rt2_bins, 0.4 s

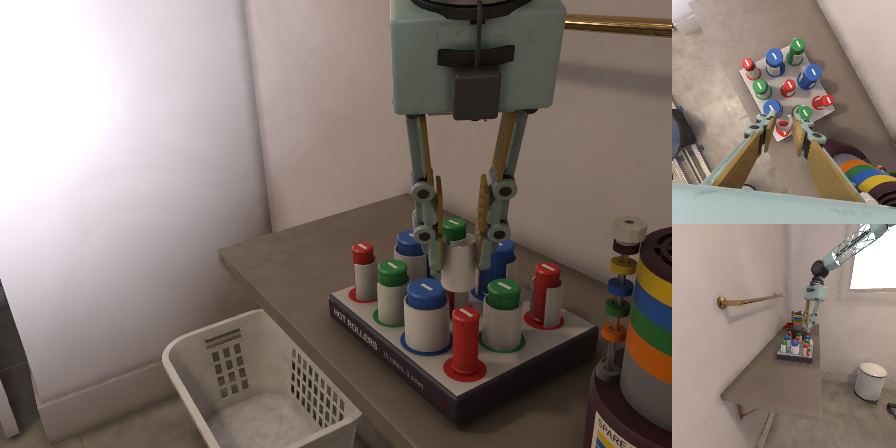R 993 -344 176, 16 22 -96, 81 -59 0, 32. Camera 635 -748 439, 44 80 -41, 86 -51 -7

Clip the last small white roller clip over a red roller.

0 121 115 121 128 128 131 255
